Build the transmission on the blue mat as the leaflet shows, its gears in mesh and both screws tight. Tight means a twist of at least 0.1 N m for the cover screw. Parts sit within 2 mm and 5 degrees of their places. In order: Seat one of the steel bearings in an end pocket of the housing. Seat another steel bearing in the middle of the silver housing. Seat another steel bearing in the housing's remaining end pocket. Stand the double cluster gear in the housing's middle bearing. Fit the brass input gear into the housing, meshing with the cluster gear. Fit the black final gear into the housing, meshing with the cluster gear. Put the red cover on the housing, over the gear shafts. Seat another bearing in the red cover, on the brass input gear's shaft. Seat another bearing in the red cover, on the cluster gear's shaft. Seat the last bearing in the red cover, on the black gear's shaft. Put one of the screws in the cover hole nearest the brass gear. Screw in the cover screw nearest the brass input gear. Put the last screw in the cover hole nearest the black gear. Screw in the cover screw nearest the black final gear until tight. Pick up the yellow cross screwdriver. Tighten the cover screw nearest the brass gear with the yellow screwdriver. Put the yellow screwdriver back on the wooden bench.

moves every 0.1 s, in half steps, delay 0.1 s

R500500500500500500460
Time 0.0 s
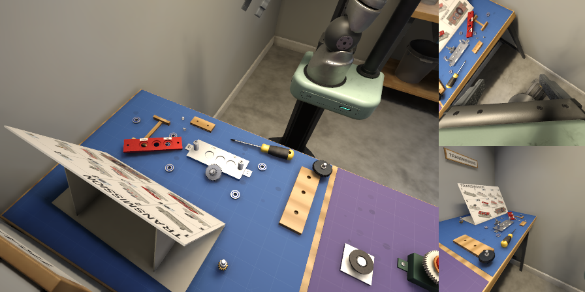C552 R535603484455581463470525592110e630513463

R500500488502496500460
R498498469508492501460
R495504443512484501460
R494514423518478502469
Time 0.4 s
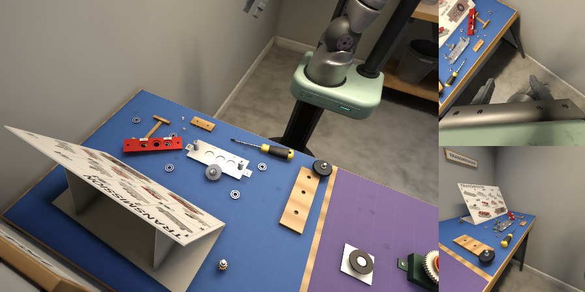C552 R535603479456583465466521592055e632514463

R493520410520474502500
R494524403520470502500
R492526400520470502500
R492528400520470502500
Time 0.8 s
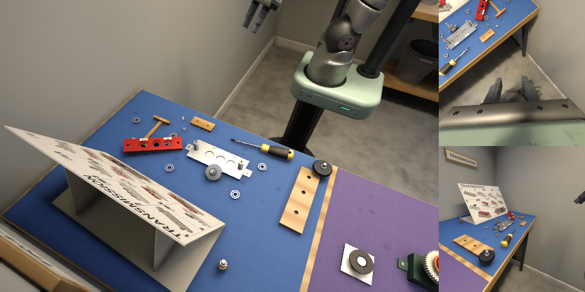C552 R533608459462587469447507584039e634514463

R492526400520468500500
R492528400518468500500
R492530402518470500500
R492530402518468500500
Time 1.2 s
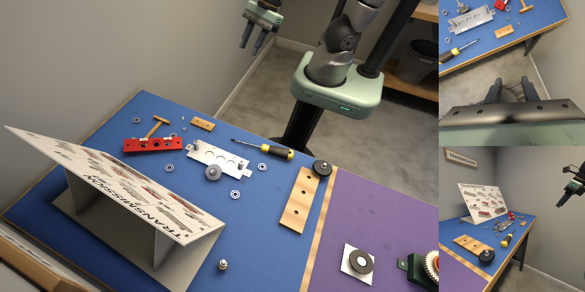C552 R531614437468591474428495569039e628513462

R492530400516468500500
R492530402514468498500
R492530402514468498500
R492532402514468498500
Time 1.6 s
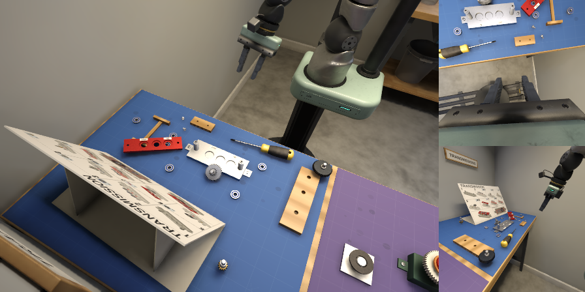C552 R530621415475595480413488548039e613512459

R492532402514468498500
R492532402514466498500
R492532402512466498500
R494532403513468496500
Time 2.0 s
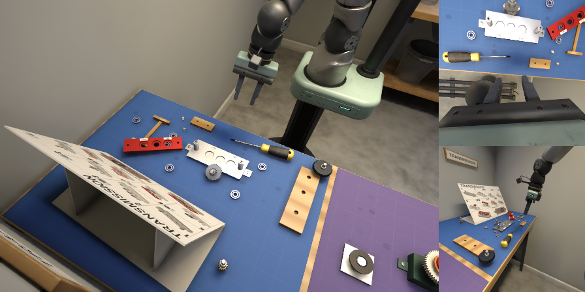C552 R528628393482597485404485523039e593515452

R492534402513468496500
R492534402511466495500e423544442
R492534404511466495500e427550442
R492536404509468495500
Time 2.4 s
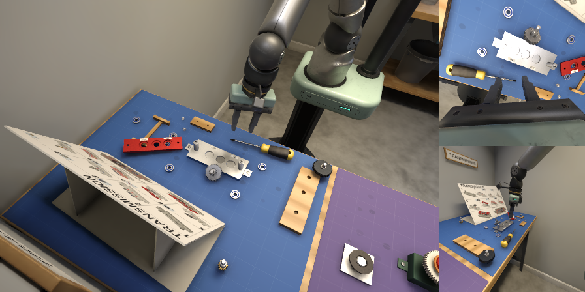C552 R526636371489599491401488496039e575523439

R494536403509466493500
R494536404509466493500
R491538408509468493500
R493538414507470493500
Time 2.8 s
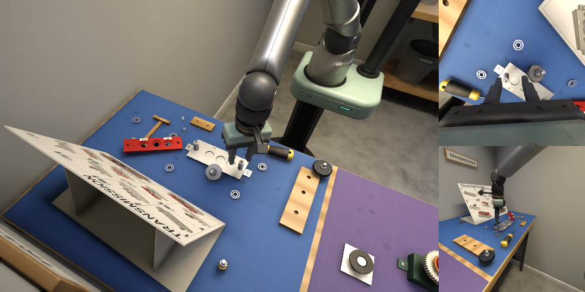C552 R525643352495600496404494473039e562537424

R495536431505476495500e468566450
R496534451502484496500e476554463
R498530471500490498500e487536474
R498524488e494520487
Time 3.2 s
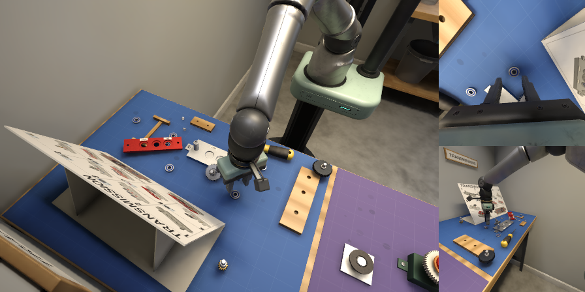C552 R523652336500600500411500455039e555552411

R498514498e497508496
R500506500e498502500
hold
hold
R500502500
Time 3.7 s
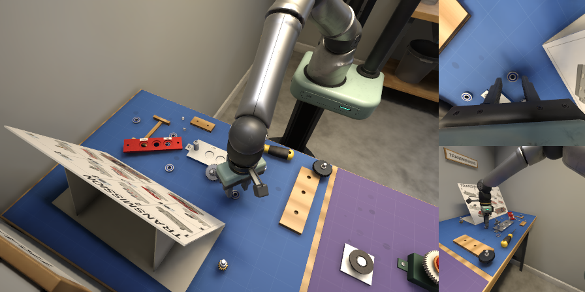C552 R523655335500600500411500454039e554555410

R498514500
R498526498
R498522498
R500514498
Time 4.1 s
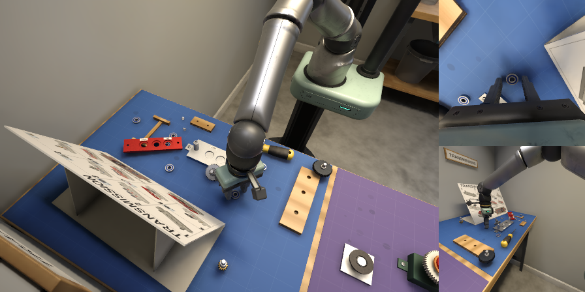C552 R523658335500600500411500454039e553556409

hold
hold
R500500502500500500461
hold
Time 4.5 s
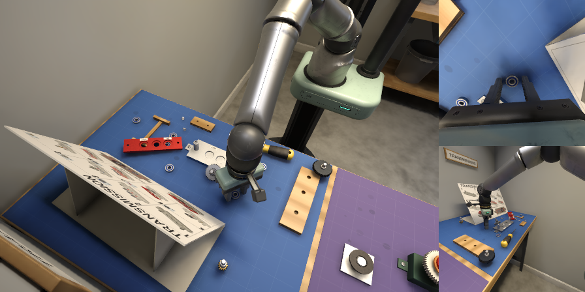C552 R523660334500600500411500454036e553557408

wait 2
R500498500
R500482500
R500462504
R497444524
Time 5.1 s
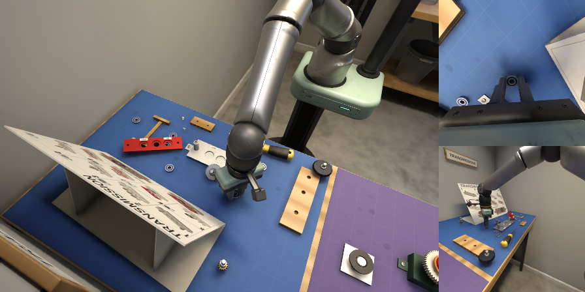C552 R523659335500600500411500454024e553556409

R496438548
R493446572e506444561
R492464584e506448567
R492494582e503464555
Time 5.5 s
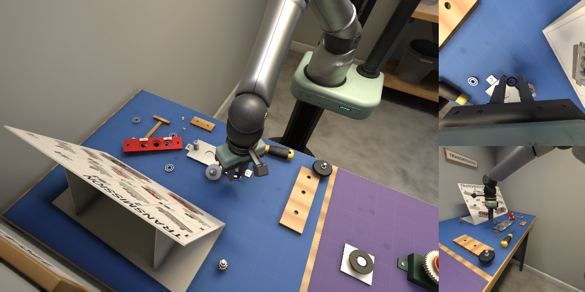C552 R522646344500600499411499454024e556546418

R496522568e497480538
R497542542e490500515
R498548518
R500540502
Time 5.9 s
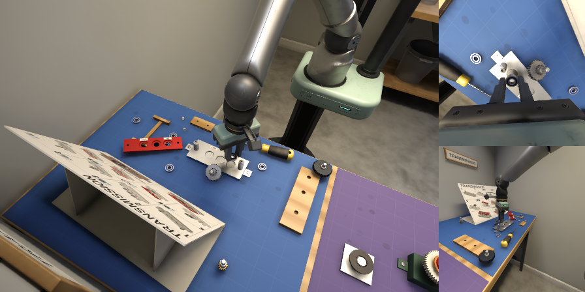C552 R521649359500600499411500454024e555541427

R500524500
hold
hold
R500500500
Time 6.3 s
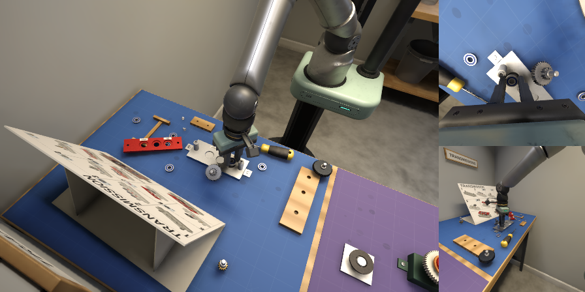C552 R521655359500600500411500454024e554543425

hold
hold
R498504498
R496508498
R498510498
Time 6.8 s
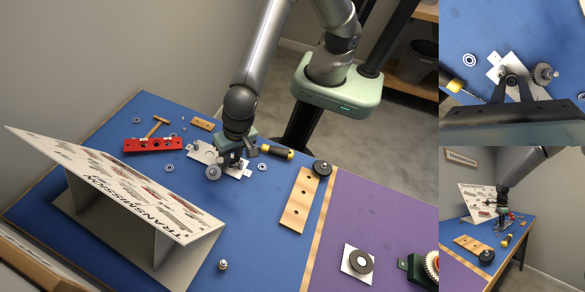C552 R520656359500600500411500454024e553544425

R500508498
R500510500
R500512500
R500518500
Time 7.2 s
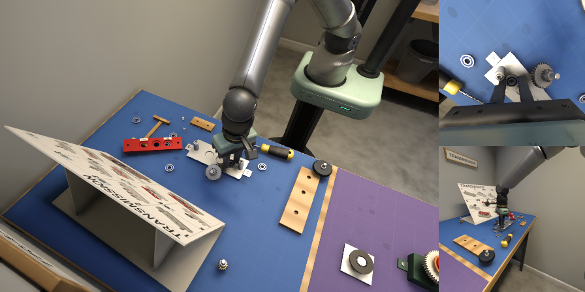C552 R520657359500600500411500454024e553545424

R500522500
R500522500
hold
hold
R500508500
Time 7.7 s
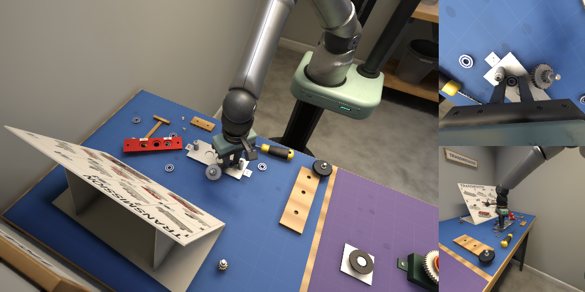C552 R520658359500600500411500454024e553545424

R500500500500500500510
R500498500500500500509
hold
hold
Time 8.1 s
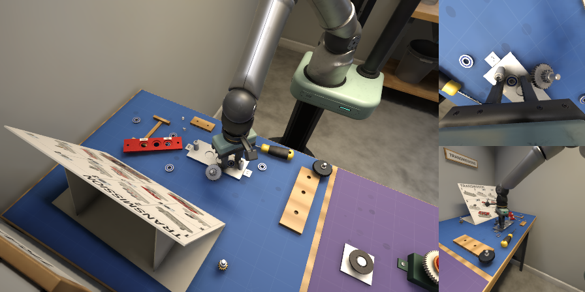C552 R520658359500600500411500454033e553545424

R500498500
R500488500
R500480500502500500479
R500484502
R500496500
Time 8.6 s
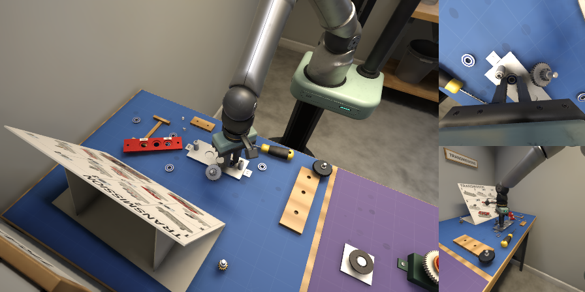C552 R520655359500600500411500454012e554544424

R500506500
R500512500
R500516500
R500516500
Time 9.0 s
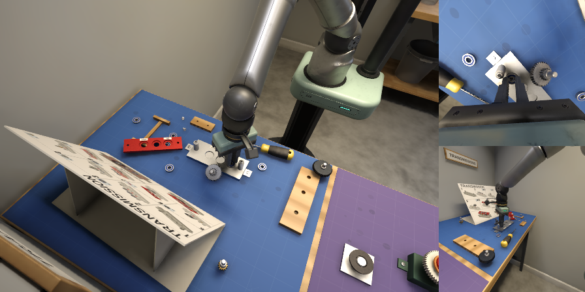C552 R520656359500600501411500454012e554544424

R500514500e490508503
R500518500e490510501
R500522500
R500526500
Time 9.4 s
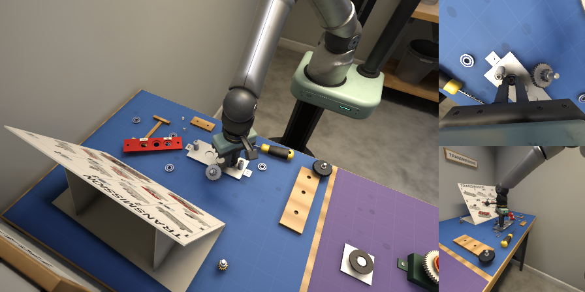C552 R520657359500600500411500454012e553545424

R500528500
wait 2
R500518500
R500510500
R500500500
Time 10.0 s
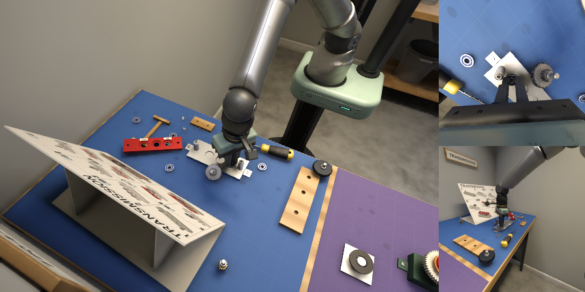C552 R520657359500600500411500454012e553545424

R500490500
R500476500
R502460500500500500527
R516446500502502500500
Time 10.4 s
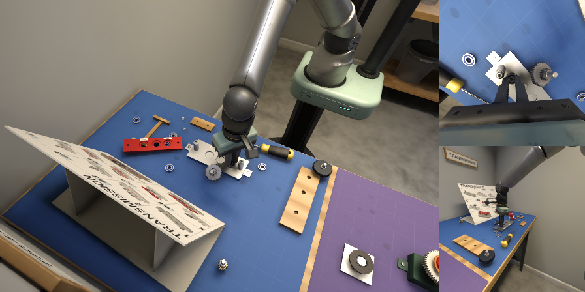C552 R520654359500600501411500454012e554543425

R534442500504504502500
R561462500508506503500e540466501
R579490500511510505500e542476489
R578514502511510505500e537486478
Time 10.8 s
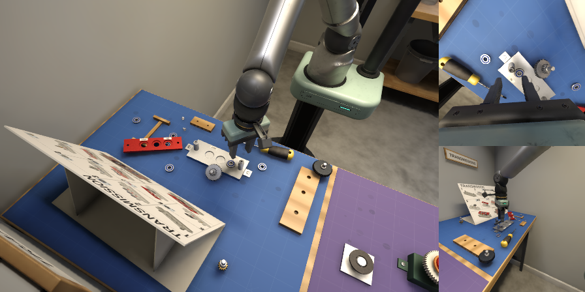C552 R528644359498600503410500457039e561536426

R570528501510508503500
R548538500506506503500
R528540500504504502500
R512532501
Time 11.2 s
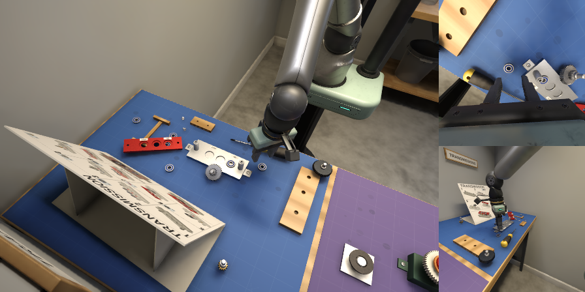C552 R542648359496599510407500462039e568535421

R502522498
R500510500
hold
hold
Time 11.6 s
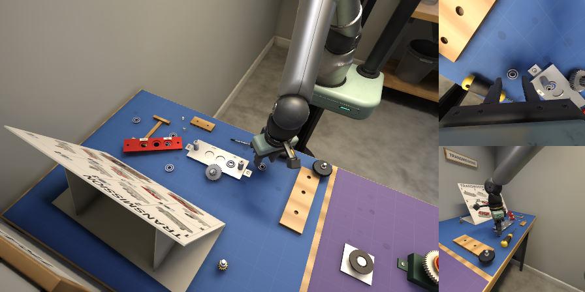C552 R544654359495599512407500463039e567537418

hold
R498516500
R496530498
R496528498
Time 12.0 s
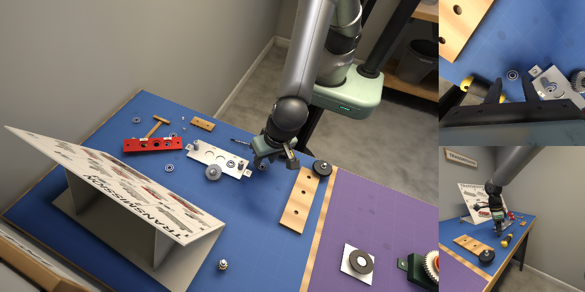C552 R544656359495599512407500463039e567537418

R500516500
hold
hold
R500500500500500500461
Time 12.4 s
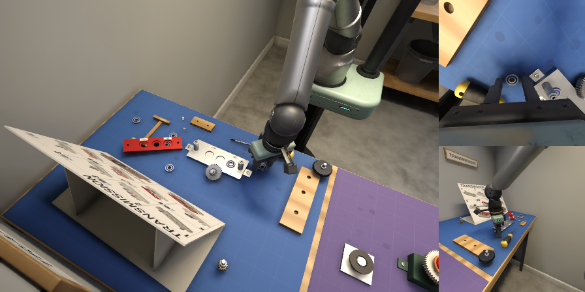C552 R544659359495599512407500463039e566539416

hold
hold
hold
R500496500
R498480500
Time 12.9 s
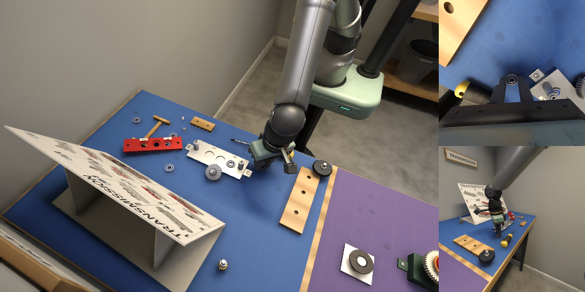C552 R544659359495599512407500463024e566539416

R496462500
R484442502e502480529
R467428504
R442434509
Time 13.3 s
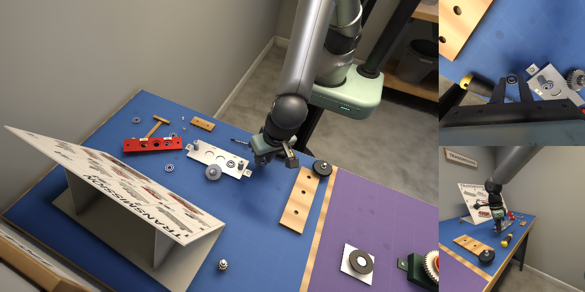C552 R542651359495599511407499463024e567536419

R424450511
R412476513
R410500513
R422528510e454534500
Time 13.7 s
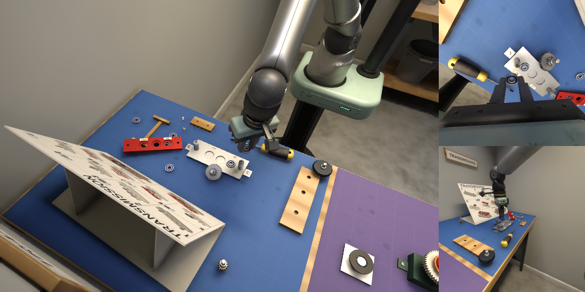C552 R529640361495599511407500463024e564535424

R438548508
R461556505
R484552502
R494536501
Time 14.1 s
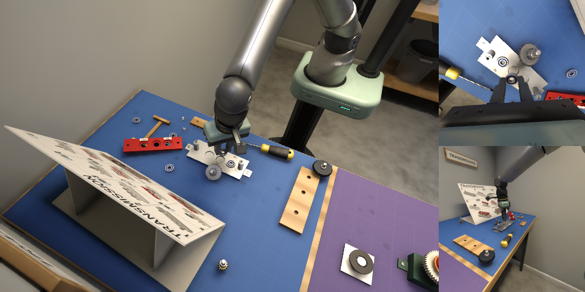C552 R513648363496599512407500463024e555543423

R498522500
R500512500
hold
hold
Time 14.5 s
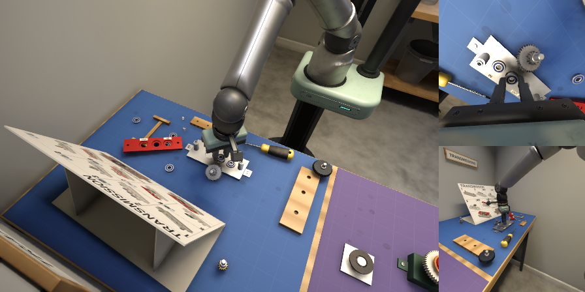C552 R512655363495599512407500463024e553546421

hold
R500502500
R500506502
R500510500
R500510500
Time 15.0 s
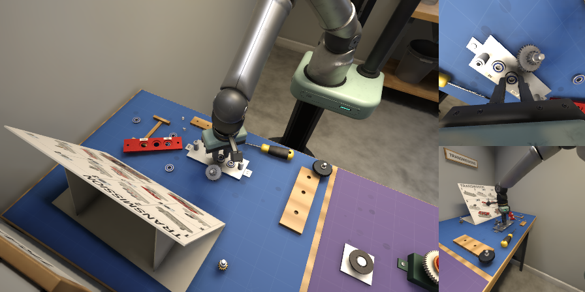C552 R512655364495599512407500463024e553546421

R500510500
R500512500
R500516500
R500520500
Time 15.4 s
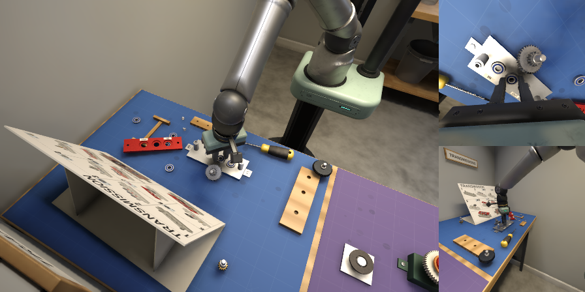C552 R512657364495599511407500463024e553547420

hold
R500518502
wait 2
R500508502
R500500502500500498510
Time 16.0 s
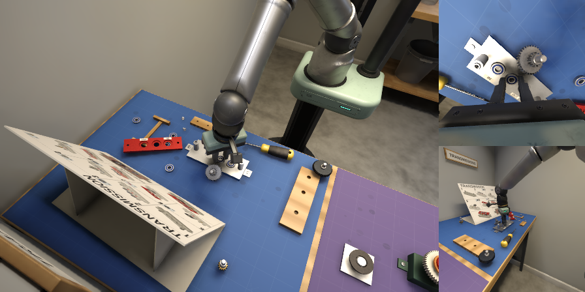C552 R512657364495599511407499463024e553547420

R500498502500500498509
hold
hold
R500498498
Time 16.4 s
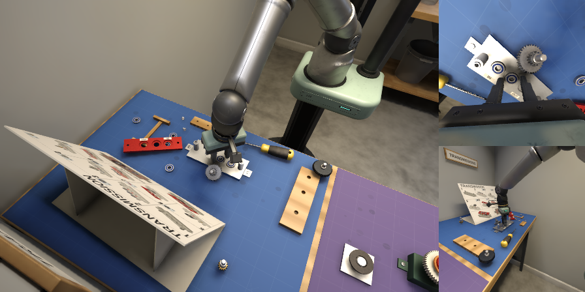C552 R512657364496599511407500463033e553547421

R494484497
R482470496498500500506
R455470490496500500500e482510512
R430476483494500497500e467532508
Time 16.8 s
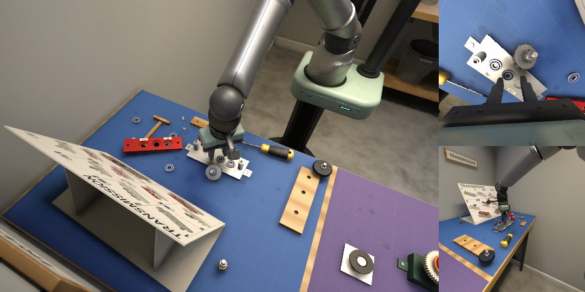C552 R509653363496599510407500463039e553546421

R414486481492500497500
R410494479490500497500
R410502481492500497500
R418508482492500497500
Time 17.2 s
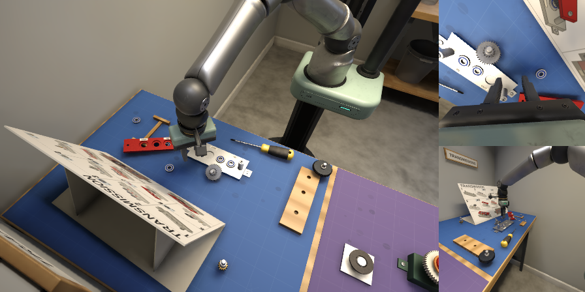C552 R490650359498600505407500463039e545555422

R436512484
R449514488496500500500
R469516490496500500500
R484514496
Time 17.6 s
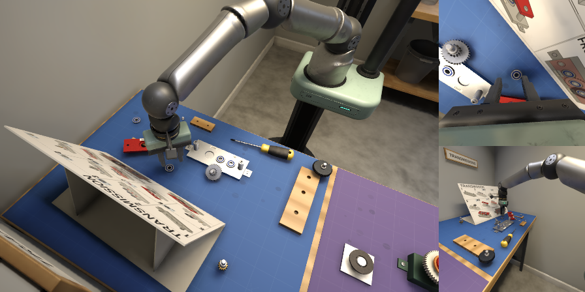C552 R476653355500600501407500463039e538570418

R494508499
hold
hold
hold
R498516498
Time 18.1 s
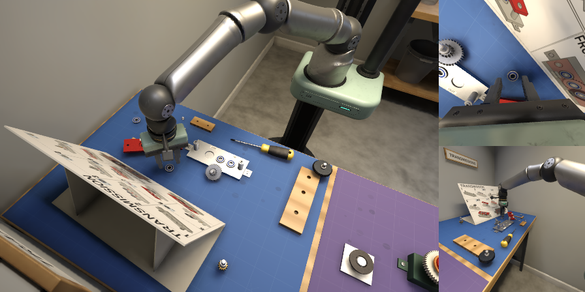C552 R475654355500600500407500463039e537573417

R498530498
R498528498
R498516500
hold
